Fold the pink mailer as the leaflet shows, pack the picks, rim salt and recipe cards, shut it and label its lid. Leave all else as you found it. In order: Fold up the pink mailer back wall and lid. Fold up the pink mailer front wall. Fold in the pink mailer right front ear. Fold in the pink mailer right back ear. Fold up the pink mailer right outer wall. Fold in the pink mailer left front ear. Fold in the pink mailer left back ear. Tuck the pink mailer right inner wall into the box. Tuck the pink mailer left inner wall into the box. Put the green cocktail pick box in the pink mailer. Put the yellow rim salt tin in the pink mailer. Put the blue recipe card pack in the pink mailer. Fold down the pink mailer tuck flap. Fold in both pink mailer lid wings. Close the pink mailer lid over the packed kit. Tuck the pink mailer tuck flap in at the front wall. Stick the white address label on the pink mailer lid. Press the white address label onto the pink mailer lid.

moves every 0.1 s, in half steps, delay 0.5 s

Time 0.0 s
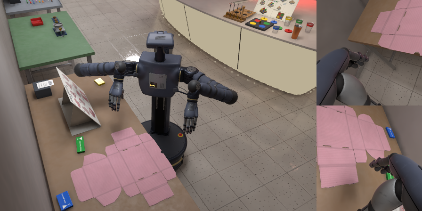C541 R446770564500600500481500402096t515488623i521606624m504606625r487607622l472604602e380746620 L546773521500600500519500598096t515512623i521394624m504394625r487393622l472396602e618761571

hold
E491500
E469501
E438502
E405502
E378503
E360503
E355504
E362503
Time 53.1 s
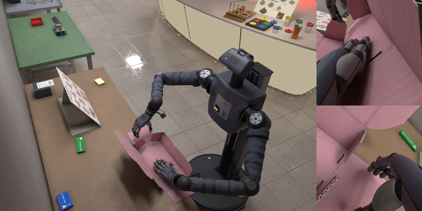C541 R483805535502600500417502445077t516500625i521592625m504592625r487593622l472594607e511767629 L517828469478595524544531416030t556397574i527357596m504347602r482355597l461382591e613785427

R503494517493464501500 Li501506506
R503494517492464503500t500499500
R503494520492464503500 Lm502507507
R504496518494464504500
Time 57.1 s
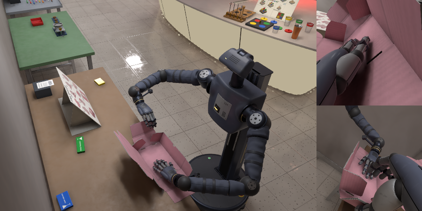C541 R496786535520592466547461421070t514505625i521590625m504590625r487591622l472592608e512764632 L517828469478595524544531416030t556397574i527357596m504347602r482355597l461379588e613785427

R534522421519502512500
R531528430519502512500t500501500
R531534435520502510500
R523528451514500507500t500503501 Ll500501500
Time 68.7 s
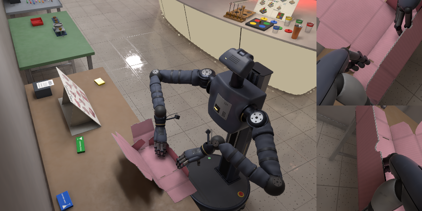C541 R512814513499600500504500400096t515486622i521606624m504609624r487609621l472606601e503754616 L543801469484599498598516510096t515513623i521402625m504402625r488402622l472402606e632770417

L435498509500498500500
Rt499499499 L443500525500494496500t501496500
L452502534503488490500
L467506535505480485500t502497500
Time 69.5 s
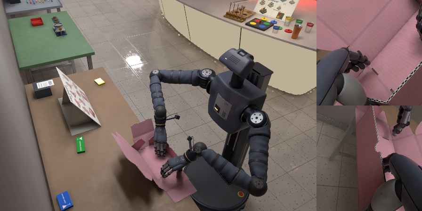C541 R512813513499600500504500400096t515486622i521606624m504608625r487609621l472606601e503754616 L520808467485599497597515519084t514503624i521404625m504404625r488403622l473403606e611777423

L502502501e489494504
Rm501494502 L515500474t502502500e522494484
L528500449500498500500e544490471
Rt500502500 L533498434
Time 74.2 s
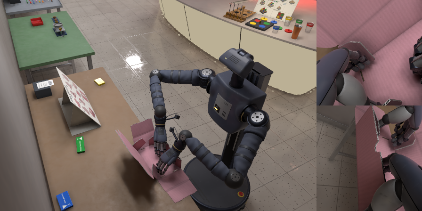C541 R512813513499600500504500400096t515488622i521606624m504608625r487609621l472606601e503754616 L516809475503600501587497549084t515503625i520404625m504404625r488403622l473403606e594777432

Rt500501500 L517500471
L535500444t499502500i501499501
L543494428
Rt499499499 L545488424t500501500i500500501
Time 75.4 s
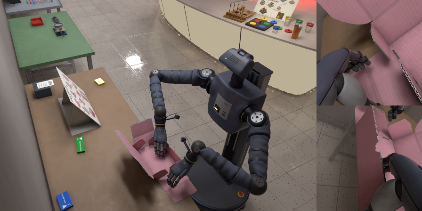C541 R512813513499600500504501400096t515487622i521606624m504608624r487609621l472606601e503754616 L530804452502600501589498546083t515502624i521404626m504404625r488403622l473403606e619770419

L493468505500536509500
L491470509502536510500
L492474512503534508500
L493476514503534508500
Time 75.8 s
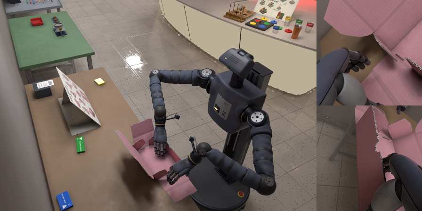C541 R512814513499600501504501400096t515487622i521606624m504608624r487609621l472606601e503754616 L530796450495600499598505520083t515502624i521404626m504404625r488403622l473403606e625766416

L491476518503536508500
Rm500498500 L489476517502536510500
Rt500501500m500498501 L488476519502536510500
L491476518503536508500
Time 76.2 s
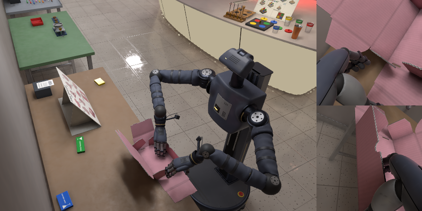C541 R512814513499600501504501400096t515487622i521606624m504608624r487609621l472606601e503754616 L528789452488599502599512494083t515502624i521404626m504404625r488403622l473403606e628763415

Rt500501501 L490476520503536508500e487496500
Rt500501501 L491480518503534508500
Rt500502501m501498501 L493488510502520505500
hold
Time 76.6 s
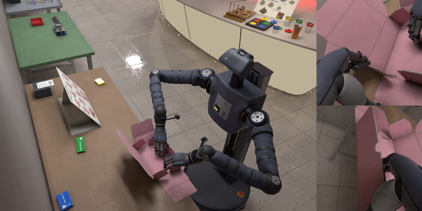C541 R512814513499600501504501400096t515487622i521606624m504608624r487609621l472606601e503754616 L526784456483598507593519468083t515502624i521404626m504404625r488403622l473403606e627763415

Rm501497501
hold
hold
hold
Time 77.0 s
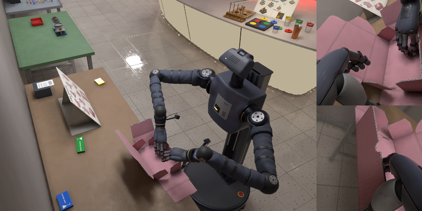C541 R512814513499600501504501400096t516488623i521606624m504609624r487609621l472606601e503754616 L524779460479597512582524448083t515502624i521404626m504404625r488403622l473403606e624762415

Lt510494502i501495498m500498500
Rm501497502 Lt541471498i502480493m500486500r499494499l499498499
Lt557443482i504468485m501467495r498478495l497496498
Lt545423462i504463477m501456486r497468489l492483489
Lt504421453m501463482r496467484l489476481
Lt486447465i502486488r497473480l490478481
Lt482472480i501493493m500490491r498484486
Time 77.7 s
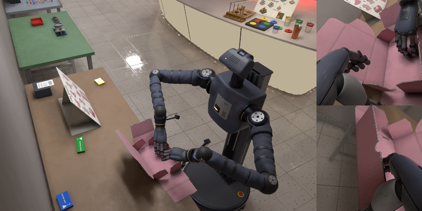C541 R512814513499600501504501400096t516490623i521606624m504609624r487609621l472606601e503754616 L524779460479597513582524448082t529495626i522397624m503400626r487402622l472403606e624762415

Lt493491493m500493493r499492492
Lt495496499
Rm501498501 Lt497499501
hold
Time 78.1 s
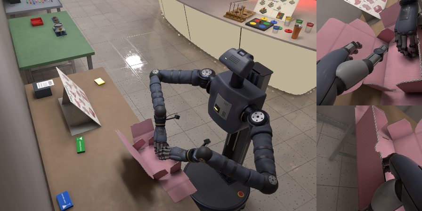C541 R512813513499600500504500400096t516490623i521606624m504608625r487609621l472606601e503754616 L524779460479597513582524448034t566406580i526361601m504354609r483363606l463383593e624762415

hold
hold
Rt499501500
hold
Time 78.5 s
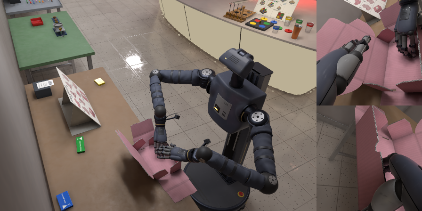C541 R512813513499600500504500400096t516490623i521606624m504608625r487609621l472606601e503754616 L524779460479597513582524448030t557396574i526357597m504347602r482355597l460380589e624762415

Rm501498500 L498506499502504501500
L496528496504516504500
L493552492507528508500
L490564488511534510500
L489566490511534510500
L490566493511534510500
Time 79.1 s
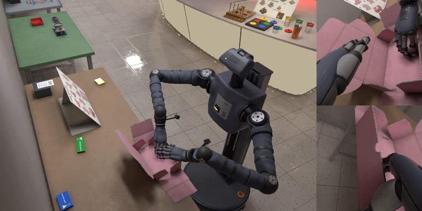C541 R512814513499600500504500400096t515491623i521606624m504608624r487609621l472606601e503754616 L524780460479597513581525447030t556396574i526357597m504347602r482355597l460380589e624763415

Rm501498502 L490564497514534507500
L489554512522526500500
Rt500499500m501497502 L490546529528516494500
L491538531527510491500
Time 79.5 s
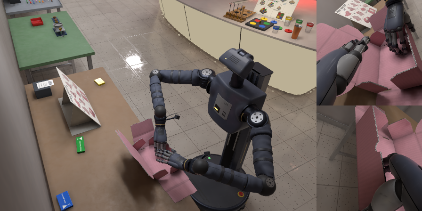C541 R512814513499600501504501400096t515491623i521606624m504609624r487609621l472606601e503754616 L522792458477594525565534432030t556396574i526357597m504347602r482355597l460380589e623771418

L494534526523508489500
L496532516514504494500
Rt500501500 L499530506e499508506
L507522508
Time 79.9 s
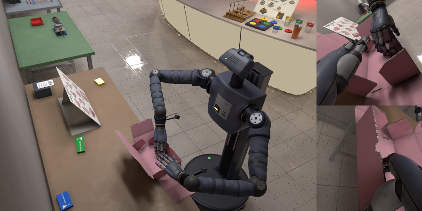C541 R512814513499600501504501400096t515490623i521606624m504608624r487609621l472606601e503754616 L521803462482588544551546428030t556396574i526357597m504347602r482355597l460380589e617781424

L516514513l500498497
L520516517l500498497
L518518518
L516522517l499498496
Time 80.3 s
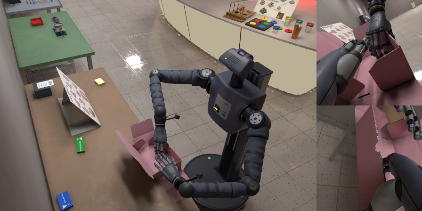C541 R512814513499600500504500400096t516490623i521606624m504609624r487609621l472606601e503754616 L520810466487583554551552431030t556396574i526357597m504347602r482355598l460380589e613785427

L517524515
Rm501497501 L517526515l498498496
L513526513l498498496
L508520506l498498496
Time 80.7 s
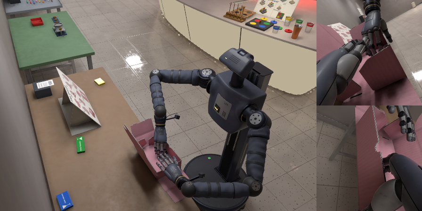C541 R512813513499600501504501400096t516491623i521606624m504609624r487609621l472606601e503754616 L524812469486583553550553431030t556396574i526357597m504347602r482355597l461379588e618786427

Ll498499496
L503518504l498499497
Rt500499500 Ll498499496
Ll499499496
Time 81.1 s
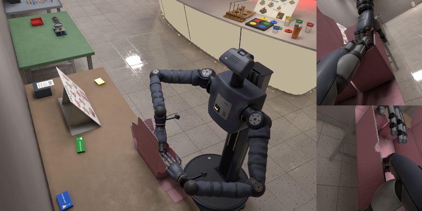C541 R512813513499600501504501400096t516491623i521606624m504609624r487609621l472606601e503754616 L527815473485583553550553431030t556396574i526357597m504347602r482355597l461377585e621788427

Ll499498496
Ll499499496
Ll499498495
Rt500501500 Lt501501501l500498495
Ll500498495
Ll500499495
hold
Rt499500500 Lt502502502l499500497
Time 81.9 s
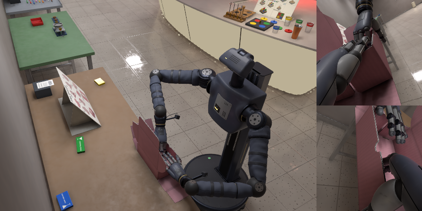C541 R512814513499600501504501400096t516489623i521606624m504609624r487609621l472606601e503754616 L527815473485583553550553431029t555395574i526357597m504347602r482355597l459373579e622788427

Re501516494 Ll500502502
Re506540496
Re510550498 Ll501503504
Rm502497500e511550496 Ll501502504
Re512550495 Lt501502503l500502504
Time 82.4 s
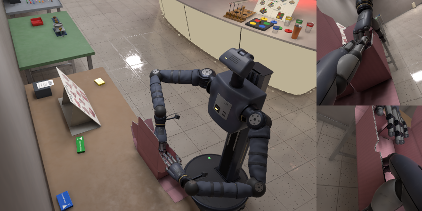C541 R512813513499600500504501400096t516490623i521606624m504609624r487609621l472606601e503754616 L527815473487583554551553432029t555395573i526357597m504347602r482355598l459372575e621788427

Re513552491 Ll500502504
Rm501496501e515550492 Lt501503503
R501508503505498498500m501496502 Lt502503503l500501503
Lt502502502l500501503
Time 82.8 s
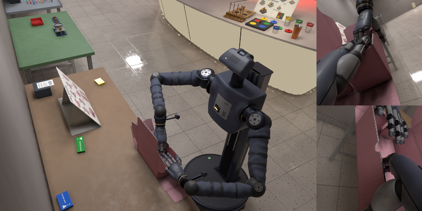C541 R512814513499600501504501400096t516490623i521606624m504609624r487609621l472606601e505763616 L527815473487583554551553432029t555396573i526357597m504347602r482355597l459374578e621788427

L502514501t501502502
Lt501502502
Lt502502501l500503503
Rm501495502
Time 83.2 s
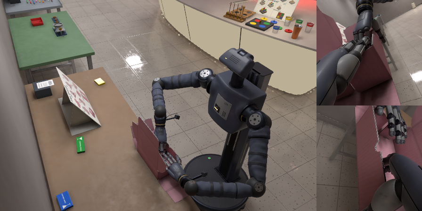C541 R512814514499600501504501400096t516490623i521606624m504609623r487609621l472606601e508772616 L527815473487583554551553432030t554396575i526357597m504347602r482355597l460375582e621788427

R500508500505500498500 Lt505502501l500503503
R505502498505510498500 Lt506502501
R513492497505522498500m502495502 L502516501l500502503
R513472497504526497500t500499500m501495501 Lt501501501l500502503
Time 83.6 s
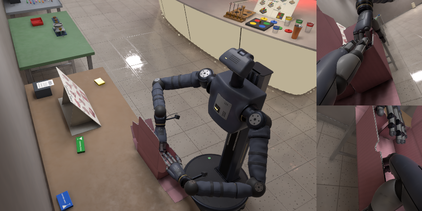C541 R512814514499600501504501400096t516490623i521606624m504609624r487609621l472606601e508772616 L527815473486583554550553432030t554396575i526357597m504347602r482355597l460376584e621788427

R509450496503522499500t500497499m500498500 Lt500501502l500502502
R503434495503512499500t500496499m499503499 Lt499501502l499501501
R496426494m499504499 L502516501t499501502
R493422496
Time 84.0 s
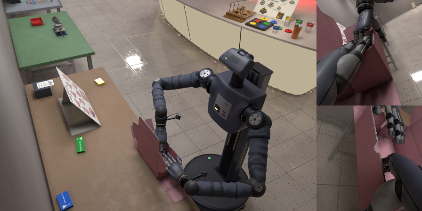C541 R514813513500600502496502400096t515490623i521606624m505607625r487609621l472606601e508772616 L527815473487583554550553431031t559397574i526357597m504347602r482355597l460378585e621788427

R493422496498500499500t500503501i500496501m499497500r500495501l500498502 Lt499501502
R485430481487502503500t500511502i500488501m500488500r500487501l500492505
R473438464478502504500t500511502i500488501
R469446455470504505500t500510501i500491499m500487500r500488500l500493504 Lt500500501l500500501
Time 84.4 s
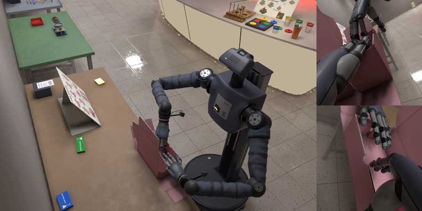C541 R515800513501600503485503401096t515486622i521606624m505607625r487609621l472606601e505767613 L527815473486583554550553431030t557397574i526357597m504347602r482355597l460378586e621788427

R473450451468504506500t500507500i500498499m500494500r500496500l501492504 Lt499500501
R482460446468506506500t500506501i500497500m500494501r500496500l500496502 Lt500501501
R487470442469506504500m500499500r500497500l500495502 Lt500501501l500502503
R480482447479504503500t500511501i500493500m500497500 Lt501501501l500503503
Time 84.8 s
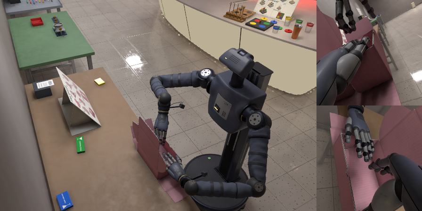C541 R511784509499600495485494401087t515494624i521594626m504598625r487598622l472600605e503762610 L527815473486583554550553431030t555396575i526357597m504347602r482355598l460377585e621788427

R467488459487502503500t500501500i500499500m500499500r500498500 Lt500500501l500504504
R460492468t500509500i500496500m500497500 Ll499502501
R456496471t500497499i500503500m500500501 Lt500500501
R455496473i500502500m500501500l501500500 Lt501501500
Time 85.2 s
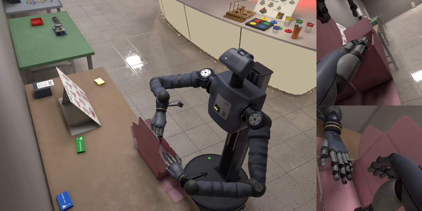C541 R508775498495596474482474405074t515501624i521591625m504591625r487593622l472594607e503764608 L527815473486583553550553431029t554396575i526357597m504347602r482355597l460376584e621788427

R457496474m500501500 Lt499500500l500500498
R471498483l499502500 Lt497499500l500500498
Rl497503499 Lt494498501l500500498
Rl496504499 Lt498499501l500500498
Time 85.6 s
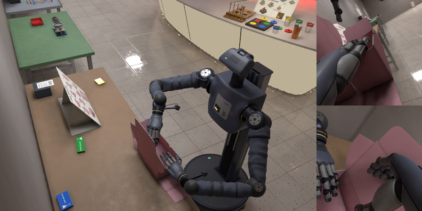C541 R500772489493594466481466408064t515509625i521587625m504588625r488590622l473590609e503765602 L527815473485584553549553431030t556396575i526357597m504347602r482355597l460378587e621788427

R502502501 L504518500t501501500l500500498
R526504520l496505498 L504518502504500493500t502501500l499500497
R554504543503496499500 L502518501t502501500l499499496
R546504564509486500500 Ll500501498
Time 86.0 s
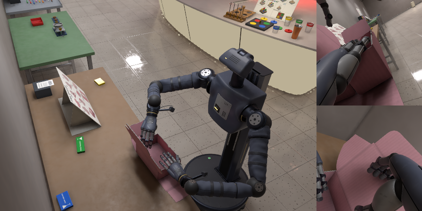C541 R494772485493594466481466408070t515504624i521589625m504589625r488590622l475589609e502764598 L527815473485584553549553431029t554396575i526357597m504347602r482355597l460378586e621788427

R520502575514476498500 Lt499500501l500499498
R499502578519470498500l500501500 Lt501501502
R489500575519466498500l501501500
R482498576519466498500e505476543 Ll499501501
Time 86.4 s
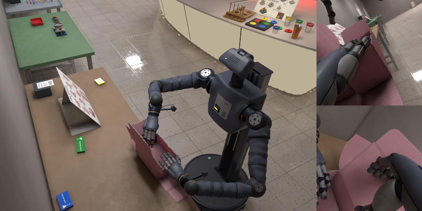C541 R500772490493594467482466408070t515505624i521589625m504589625r488590622l472591608e503765603 L527815473486583554550553431029t556396573i526357597m504347602r482355598l460377584e621788427

R476500578516466499500 Lt498501502l500501502
R465502583512470499500
R452504586507474499500 Lt501502503l500501503
R445504586504478500500 Lt501502503
